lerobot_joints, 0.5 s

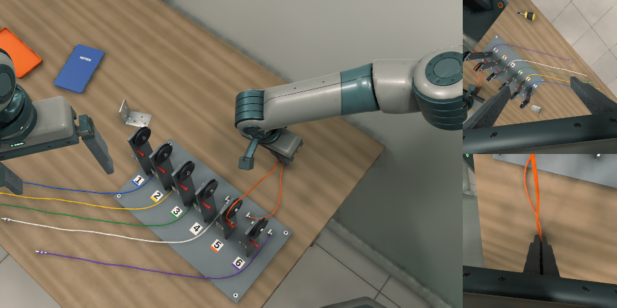R joints 68 -17 -116 49 81 -78 121, 563 118 25, 0 -29 -96, 74 64 -19, 2. L joints -21 111 13 114 105 -74 28, 465 516 390, 0 0 -100, 0 100 0, 128. Torso joints 884. Camera 134 303 1041, 42 -6 -91, -23 -97 -4
{"right_j1.pos": 68.2, "right_j2.pos": -17.4, "right_j3.pos": -115.8, "right_j4.pos": 48.6, "right_j5.pos": 80.6, "right_j6.pos": -78.2, "right_j7.pos": 121.4, "right_grip.pos": 2, "left_j1.pos": -20.7, "left_j2.pos": 111.4, "left_j3.pos": 12.8, "left_j4.pos": 113.5, "left_j5.pos": 105.1, "left_j6.pos": -74.0, "left_j7.pos": 27.6, "left_grip.pos": 100, "t1.pos": 884.1}

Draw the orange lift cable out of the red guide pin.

{"right_j1.pos": 68.2, "right_j2.pos": -17.4, "right_j3.pos": -115.8, "right_j4.pos": 48.6, "right_j5.pos": 80.6, "right_j6.pos": -78.2, "right_j7.pos": 121.4, "right_grip.pos": 0, "left_j1.pos": -20.6, "left_j2.pos": 111.4, "left_j3.pos": 12.8, "left_j4.pos": 113.5, "left_j5.pos": 105.1, "left_j6.pos": -74.0, "left_j7.pos": 27.6, "left_grip.pos": 100, "t1.pos": 884.1}
